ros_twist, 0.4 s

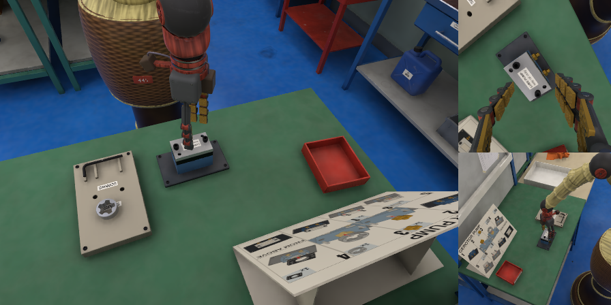R 512 157 121, 1 0 -100, -96 28 -1, 74. Base. Camera 953 166 619, -59 11 -80, 11 99 5

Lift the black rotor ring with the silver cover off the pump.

twist: {linear: {x: 0.024, y: -0.018, z: -0.032}, angular: {x: -0.01, y: 0.00, z: 1.12}}
gripper: {position: 0.074}
cmd_vel: {linear: {x: 0.000, y: 0.000}, angular: {z: 0.000}}
